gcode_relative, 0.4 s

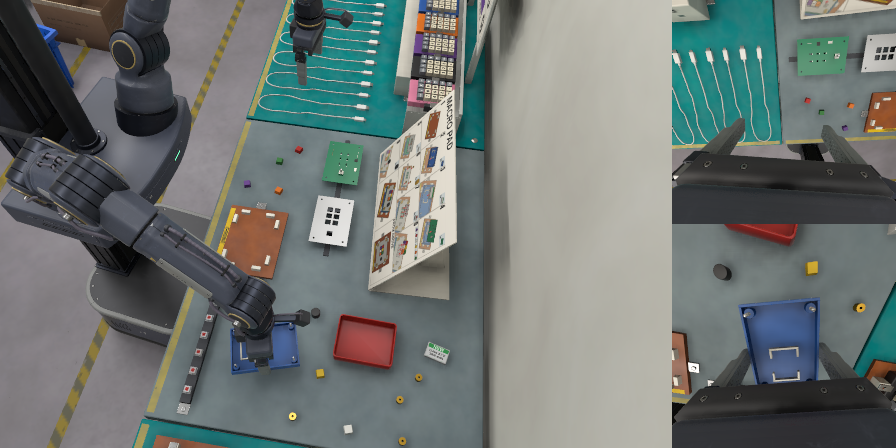R 588 -357 872, 1 0 -100, 42 -91 1, 94. L 472 302 1044, 0 0 -100, 0 -100 0, 110. Base. Camera 812 -654 1912, -14 51 -85, 96 29 2

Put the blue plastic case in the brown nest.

T1 G91 G1 X-38.6 Y75.0 Z12.3 A-0.1 B-0.2 C-28.7 S84.4
